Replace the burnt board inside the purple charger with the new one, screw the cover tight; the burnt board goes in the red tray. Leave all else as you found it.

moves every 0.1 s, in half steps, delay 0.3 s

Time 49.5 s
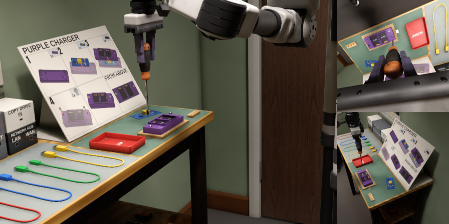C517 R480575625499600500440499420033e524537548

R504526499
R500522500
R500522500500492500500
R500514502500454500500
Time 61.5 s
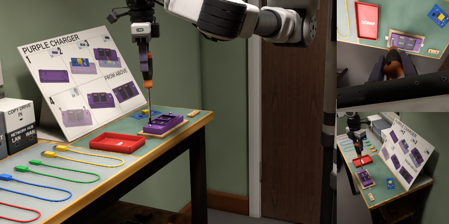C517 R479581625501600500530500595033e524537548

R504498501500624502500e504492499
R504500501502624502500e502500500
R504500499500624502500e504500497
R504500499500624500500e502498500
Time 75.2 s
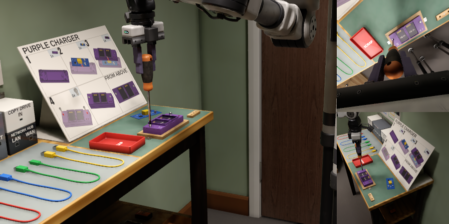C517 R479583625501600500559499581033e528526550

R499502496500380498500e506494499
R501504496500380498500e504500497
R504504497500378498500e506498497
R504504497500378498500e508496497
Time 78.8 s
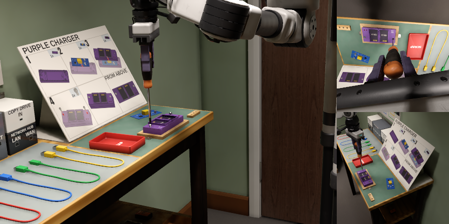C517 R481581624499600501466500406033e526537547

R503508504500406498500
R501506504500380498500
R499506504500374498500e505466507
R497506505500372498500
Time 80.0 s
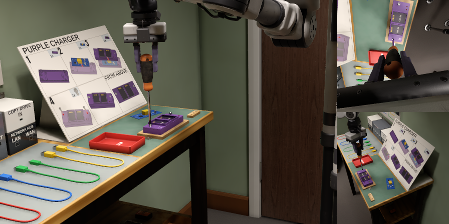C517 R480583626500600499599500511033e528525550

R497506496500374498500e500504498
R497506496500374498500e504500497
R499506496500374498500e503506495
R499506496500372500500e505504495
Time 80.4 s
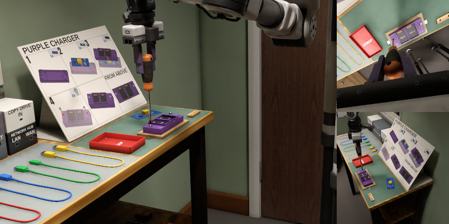C517 R479583625501600500554499584033e528525550

R501506496500372500500e508496497
R501506496500374498500e505500495
R503506495500374498500e507498495
R504506497500374498500e505506493
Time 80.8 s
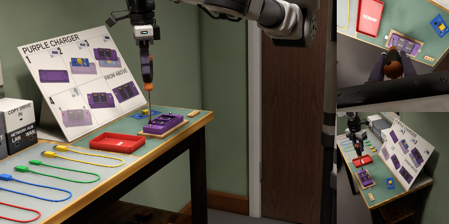C517 R479583625500600501468499595033e529525549

R504506497500382498500e503510493
R502506498500422498500
hold
R500506500500492500500
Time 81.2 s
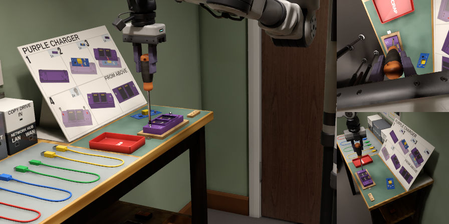C517 R480583624500600501407500537033e530526548

hold
hold
R500496500
R500488500
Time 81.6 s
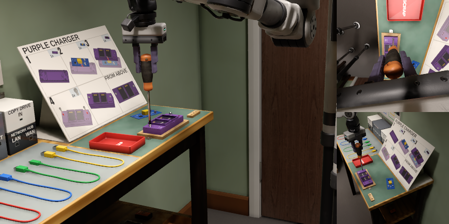C517 R480583624500600501403500523033e530525548

R500478500
R500474500500502500500
R499482504500512500500
R495494509498526500500
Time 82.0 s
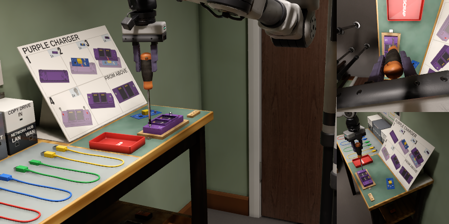C517 R480581624500600501403500523033e530524548

R493498518496550501500e473516511
R490496524494572503500e466522514
R491494530495594507500e464526517
R491496532494608509500
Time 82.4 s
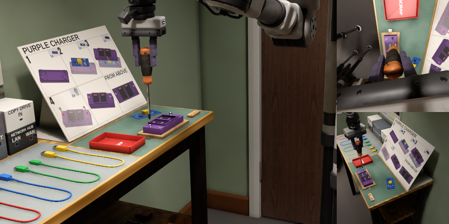C517 R479578626500600500409500541033e528525550

R495496527494614509500
R494496523496616511500
R495496517500616510500
R492496514502616510500
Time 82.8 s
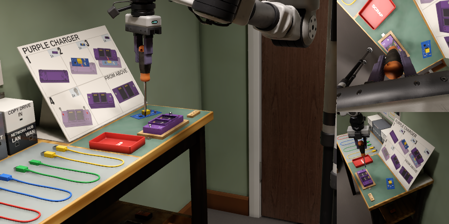C517 R477577632494600498460500592033e521530553

R489498506504616511500
R484500503506616513500e503566483
R477506498513616514500e505584483
R471510495517614515500
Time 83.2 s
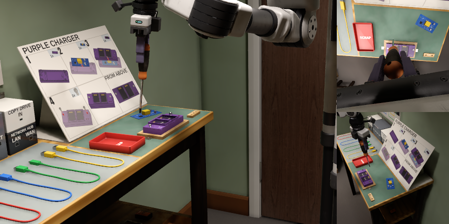C517 R476577635487599507541499591033e520539551

R462518491523602514500
R457522489524590512500
R450530491528578507500
R444536494531570503500
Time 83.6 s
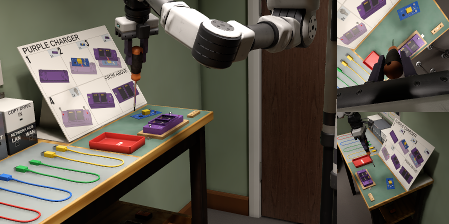C517 R470579634491596528594499535033e522557548

R435546497536566498500
R427554499540562495500
R425562503539552491500
R432564506535540490500
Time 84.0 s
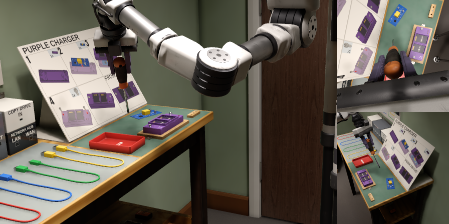C517 R458586632510586549598499482033e518571553

R456554506521526492500e462510549
R478540502509512496500e483494519
R486534488e496494503
R485540474
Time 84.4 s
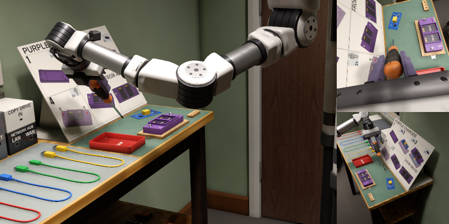C517 R445599633533571562588499453033e508578566

R482556467
R482568465
R483570471
R486568476
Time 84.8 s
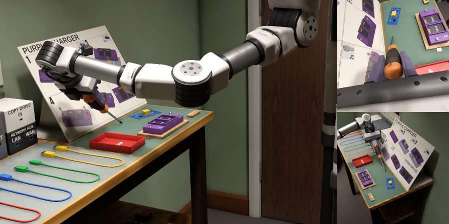C517 R442607629534570563588500452034e507579567

R491562483
R494548489
R497534494496500503500
R500522498498500502510
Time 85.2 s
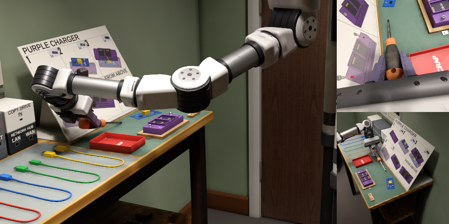C517 R439621624535569563588500452031e507583569

R500510498
hold
hold
hold
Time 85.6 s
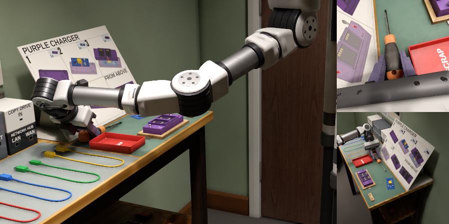C517 R439626623534569563588500452032e507585570

hold
hold
hold
R500484500
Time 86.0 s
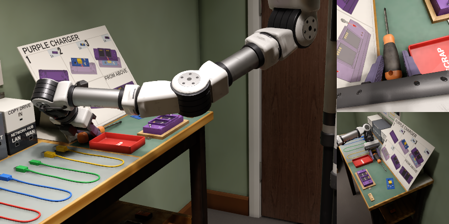C517 R438626623534570563588500452042e507585570

R502462502498500500500
R509434503496500503500
R521422506492502503534
R551434511479502510500
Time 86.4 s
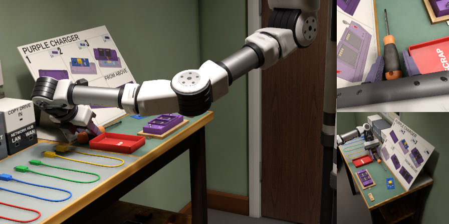C517 R439622623534571562588500452042e507583569

R583458520467500518500
R604482526459500523500
R615496528456502524500
R619502528454502525500
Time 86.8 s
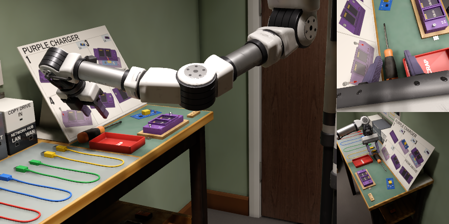C517 R448610625528581551588500452064e513579560

R619502528454500525500
R614504526456500524500
R606510524459502522500
R572522516472502513500
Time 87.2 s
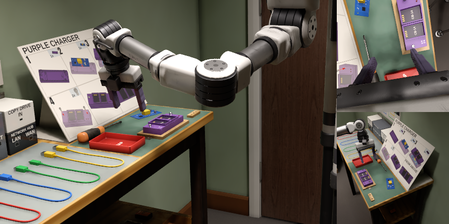C517 R472609631511597522587501451076e521572550

R534530508485500507500
R509524503e497514505
hold
R500502500
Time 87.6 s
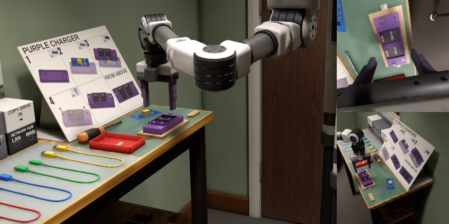C517 R488613634500600501587501451076e520566550

hold
R500502500500500500494
R501510506
R504520513
R505534515500500498500
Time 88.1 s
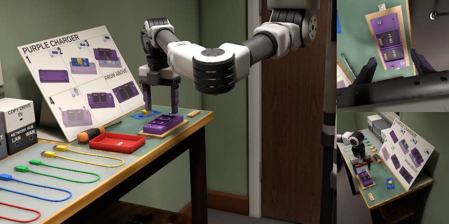C517 R488614635500600500587500451076e520568550

R504542513
R503540508
R502532502
R500518498
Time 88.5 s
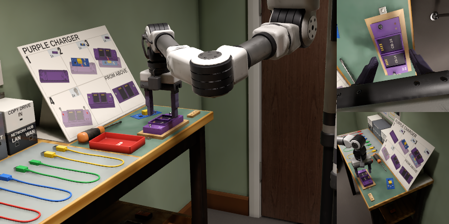C517 R489621637501600500587500451070e518570552

hold
R500500500
R500500502500500500493
hold
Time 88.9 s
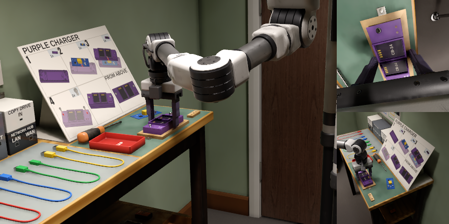C517 R489625637501600500587500451070e519572552

R500500500
hold
R500500500500500500493
R500500500
R500500500500500500493
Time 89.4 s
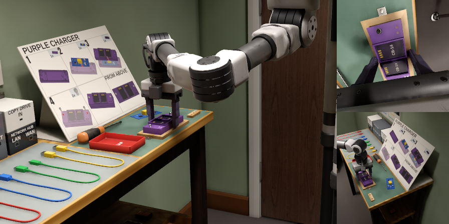C517 R489625638501600500587500451063e519572552

hold
hold
R500492500500500500504
R500482500
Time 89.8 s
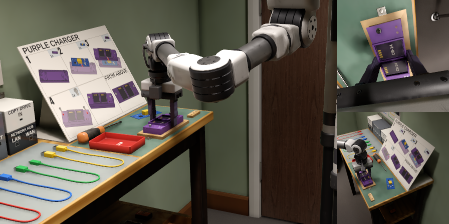C517 R489625638501600500587500451057e519572552

R500470500
R500460500
R500460500
R500468500
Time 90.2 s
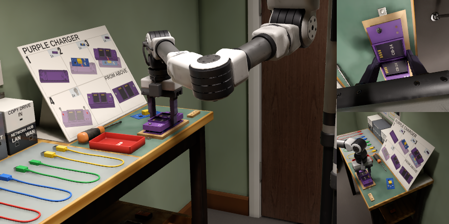C517 R489621638500600500587500451057e518571552

R500482500
R500492500
hold
hold
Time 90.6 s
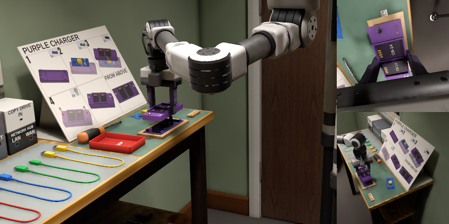C517 R489615637500600500587500451057e518567552

R483502509500506500500e488506512
R465502520500514500500
R438504540500524500500
R418508551500530502500
R420520551500530502500
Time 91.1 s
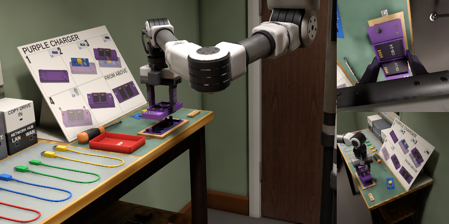C517 R487615639501600500586500449057e515568555

R438534540500524502500
R465544522500514502500
R485548509
R498540500
